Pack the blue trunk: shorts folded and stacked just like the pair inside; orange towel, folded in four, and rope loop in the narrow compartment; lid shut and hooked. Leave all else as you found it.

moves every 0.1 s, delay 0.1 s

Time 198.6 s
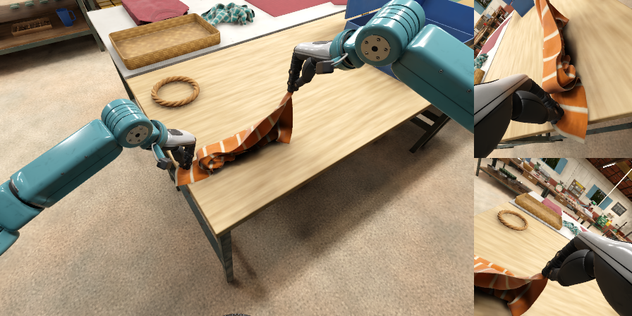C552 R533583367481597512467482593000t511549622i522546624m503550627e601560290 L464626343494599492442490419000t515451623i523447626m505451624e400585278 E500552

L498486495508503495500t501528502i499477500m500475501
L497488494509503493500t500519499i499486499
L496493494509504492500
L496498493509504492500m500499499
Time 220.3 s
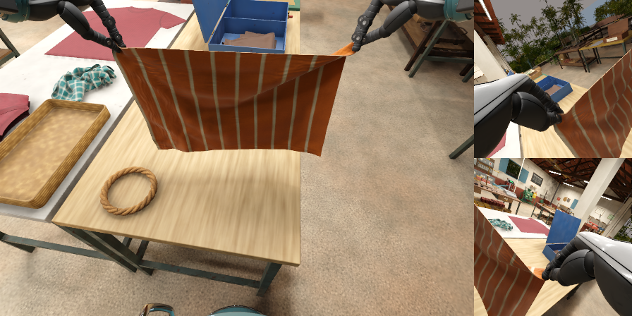C552 R557556363460590515463469588000t511550622i520539621m503551627e615560283 L442557364541590515463531413000t513457623i521452625m504454625e389564281 E500552

B511537460
B509531467
B507524474
B505517482
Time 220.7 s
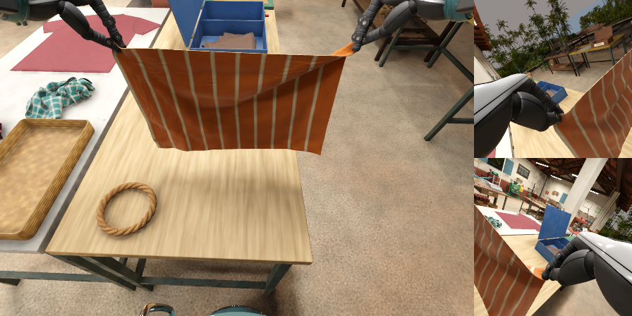C552 R557556363460590515463469588000t511550622i520539621m503551627e614560282 L442557364541590515463531413000t513457623i521452625m504454625e388564283 E500552

B502510490
hold
hold
hold
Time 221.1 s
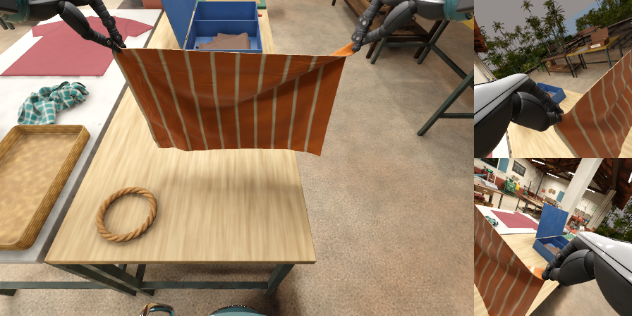C552 R557556363460590515463469588000t511550622i520539621m503551627e613560281 L442556364541590515463531413000t513457623i521452625m504454625e387564285 E500552

hold
L499500500500501500500
hold
hold
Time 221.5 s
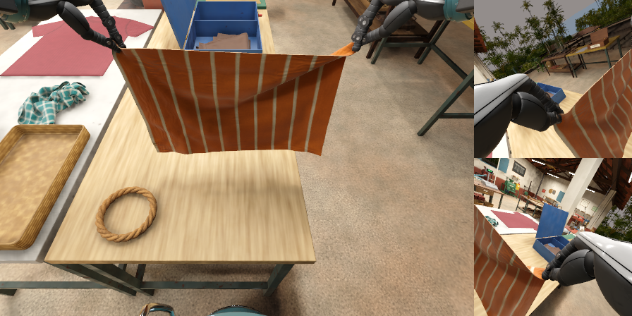C552 R557556363460590515463469588000t511550622i520539621m503551627e613560281 L442556364541590515462531413000t513457623i521452625m504454625e387564284 E500552

hold
hold
hold
hold
